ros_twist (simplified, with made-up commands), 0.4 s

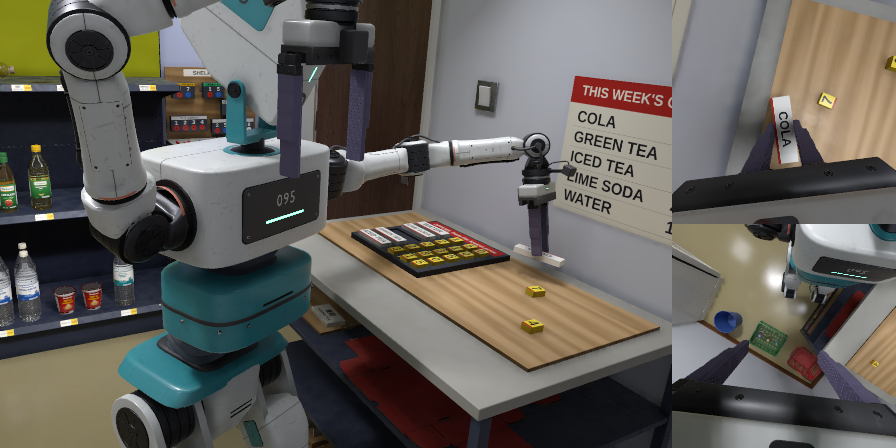R 340 -153 424, 0 0 -100, 0 100 0, 128. L 401 690 84, 22 -7 -97, -6 -100 6, 35. Base. Camera 784 -758 584, -54 78 -31, 81 58 5

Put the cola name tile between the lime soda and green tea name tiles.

right_twist: {linear: {x: 0.000, y: 0.000, z: 0.000}, angular: {x: 0.00, y: 0.00, z: 0.00}}
right_gripper: {position: 0.128}
left_twist: {linear: {x: -0.215, y: 0.003, z: 0.020}, angular: {x: -0.13, y: 0.32, z: 1.49}}
left_gripper: {position: 0.000}
cmd_vel: {linear: {x: 0.000, y: 0.000}, angular: {z: 0.000}}
